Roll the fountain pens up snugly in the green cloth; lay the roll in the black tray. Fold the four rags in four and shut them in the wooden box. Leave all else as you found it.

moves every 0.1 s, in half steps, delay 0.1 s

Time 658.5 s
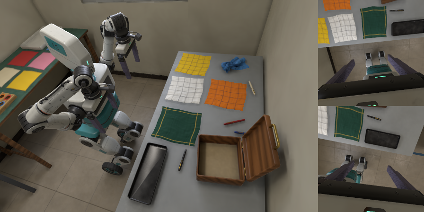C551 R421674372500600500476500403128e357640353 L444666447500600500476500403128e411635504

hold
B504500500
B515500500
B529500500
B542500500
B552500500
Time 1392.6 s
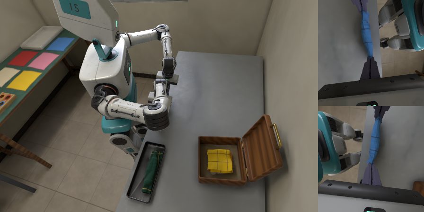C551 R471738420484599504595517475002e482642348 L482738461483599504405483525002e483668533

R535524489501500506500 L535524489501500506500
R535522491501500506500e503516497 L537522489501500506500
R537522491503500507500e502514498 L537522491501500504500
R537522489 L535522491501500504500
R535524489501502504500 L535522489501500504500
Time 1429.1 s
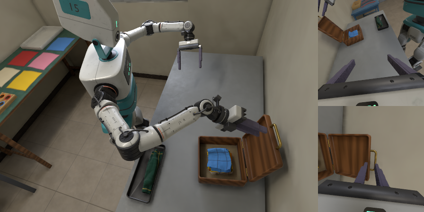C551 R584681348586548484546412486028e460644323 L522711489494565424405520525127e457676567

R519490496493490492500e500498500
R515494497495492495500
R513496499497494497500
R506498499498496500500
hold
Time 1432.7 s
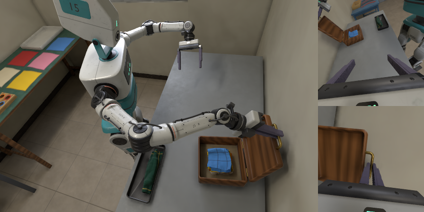C551 R600684346589544490543410494010e469645330 L522712489494565424405520525127e457676567

R476490505
R470488506500500502500
R468488506500500502500
R468490506500500502500
R468492506500500502500
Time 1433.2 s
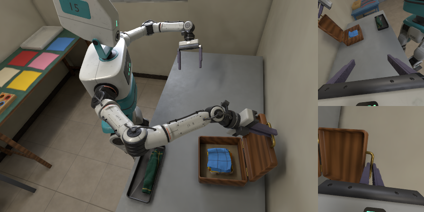C551 R593683347588546490545411494010e464644326 L522712489494565424405520525127e457676567

R466494505499500504500e478492487
R466494505e476492487
R471494504500498502500
R475496503
R481498502500500502500
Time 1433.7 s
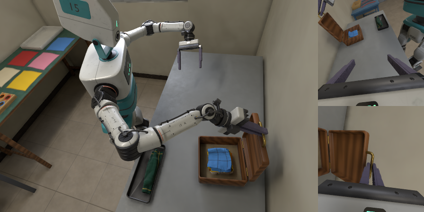C551 R585681348587548490548412494010e458643322 L522712489494564424405520525127e457676567

R485496503
hold
hold
hold
hold
hold
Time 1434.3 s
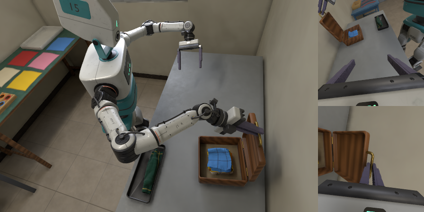C551 R582681348586549490549413494010e456643321 L522712489494565424405520525127e457676567

R498500502
hold
hold
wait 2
R496496501
R489496502500500502500
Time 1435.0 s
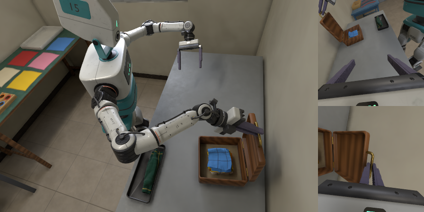C551 R582682348586549490549413494010e456643321 L522712489494565424405520525127e457676567

R483496503
R479498504500500502500
R474500505499500504500
R472500504501500504500
R466502505501500506500
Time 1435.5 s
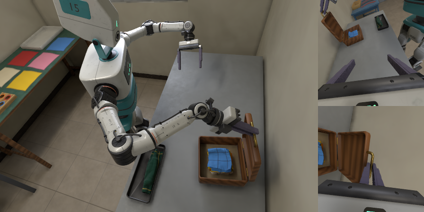C551 R576682349585552490552415493010e454644319 L522712489494565424405520525127e457676567

R462504506501500506500
R460506506501500506500
R458508507501498506500
R458510507501498506500
R458514507500500508500
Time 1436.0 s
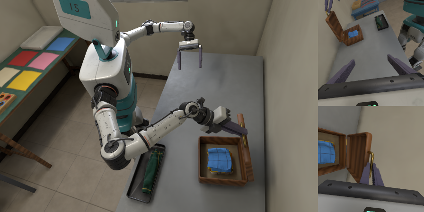C551 R566684350582557491556418493010e448645316 L522712489494564424405520525127e457676567

R460516508500500508500e479502492
R460518508500500508500
R460520508502500509500
R460520506502500509500
R462522506502500509500
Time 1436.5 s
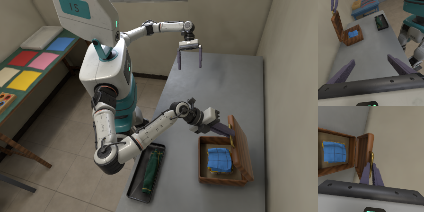C551 R554688351578562491562422492010e442647313 L522712489494564424405520525127e457676567

R462524506502500509500
R462526506502500509500
R464526507502500509500
R464528507503500507500
R466528507503500507500
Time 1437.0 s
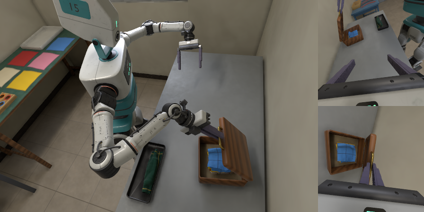C551 R544694352573568491567426492010e437651311 L522711489494564424405520525127e457676567

R466530505502500509500
R468530506502500509500
R470530506503500507500
R470532506503500507500
R470534506503500507500
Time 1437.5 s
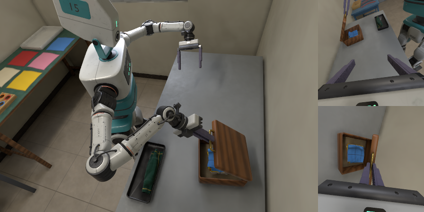C551 R535702354569572492572431492010e433655310 L522711489494565424405520525127e457676567

R472534504503500507500
R472536504503500507500
R472536504502500509500
R476536505
R479536504501502506500
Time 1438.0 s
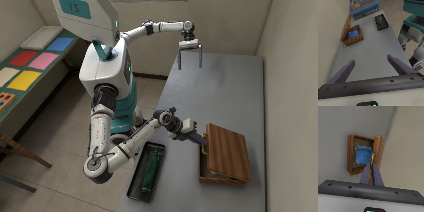C551 R527712354564577492576436492010e429658309 L522711489494565424405520525127e457676567

R479536504503502507500
R483534505
R485530503502500502500
R487526503502500502500
R489522502502500502500
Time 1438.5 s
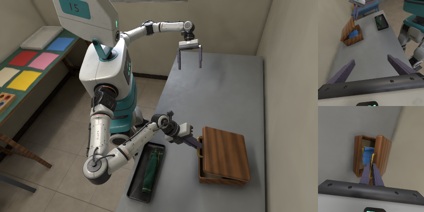C551 R522721355561579492578439491010e427660309 L522711489494565424405520525127e457676567

R493518503502500502500
R493514503
R496510501
R498506502
hold
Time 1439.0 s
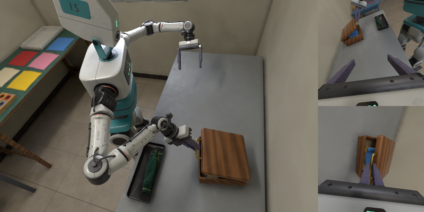C551 R521725355560580492579440491010e427660309 L522711489494565424405520525127e457676567

hold
R500502502
R498506502502500502500
R496510501
R496514501
R493518503
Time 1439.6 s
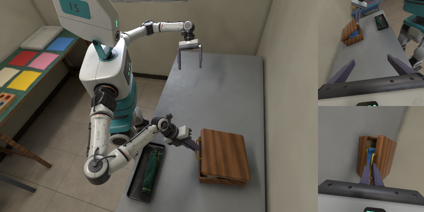C551 R520727355559580493580440491010e427660309 L522711489494565424405520525127e457676567

R493520503502500502500
R493522503
R493524503502502502500
R493526503502502502500
R494526501502500502500
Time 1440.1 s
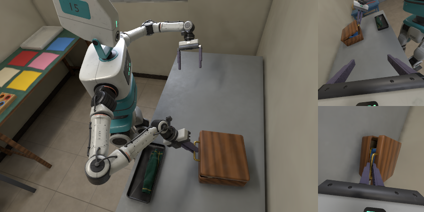C551 R518733356558581492581442491010e428661309 L522711489494565424405520525127e457676567

R494526501502500502500
R496526501502500502500
R496526501502500502500
R498522502502502502500
R498518502502502502500
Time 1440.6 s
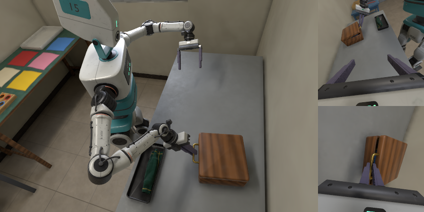C551 R517741356556582493582443491010e429661309 L522711489494565424405520525127e457676567

R498514502502500502500
R498512502
R500508502e500506502
R500504500e498508500 Le498494502
hold
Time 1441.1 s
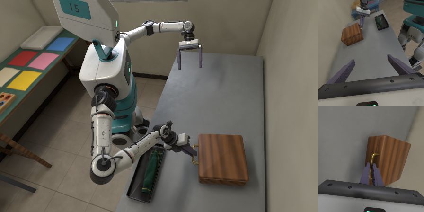C551 R517744356555583493582444491010e431661309 L522712489494565424405520525127e457676567

hold
hold
R500502500502502502506
hold
hold
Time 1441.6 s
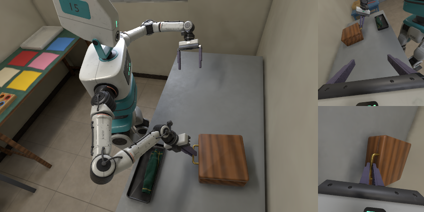C551 R517744356555583493583445490010e431662309 L522711489494565424405520525127e457675567

hold
R500500500500500498505
R498498502
R496494501
R492486500
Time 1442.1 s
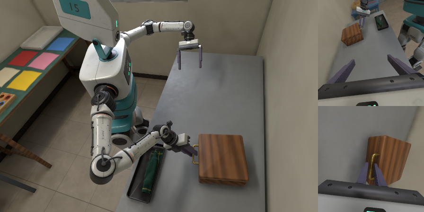C551 R516744356555583493583445490021e431662309 L522711489494565424405520525127e457675567

R487480501500500500503
R485476503
R484472501500500502506
R484472499501500504500
R485472495502502509513
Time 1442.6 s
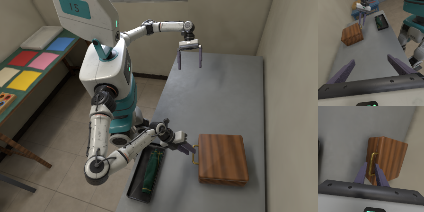C551 R512738356554584493583445490030e426662308 L522711489494564424405520525127e457675567

R484464490503502515500
R477454485502502519518
R469448481503502523500
R464448478504504528514
R462456478504504529500
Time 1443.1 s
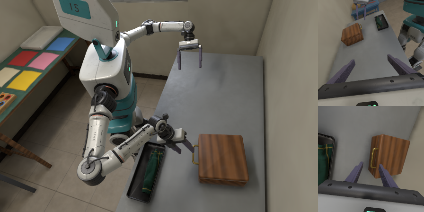C551 R506726352539592495591460487071e421662308 L522711489494564424405520525127e457675567

R460466475504504528510
R459474473504504528500
R457478470506506528511
R455480470506506528500
R454480468504504528510
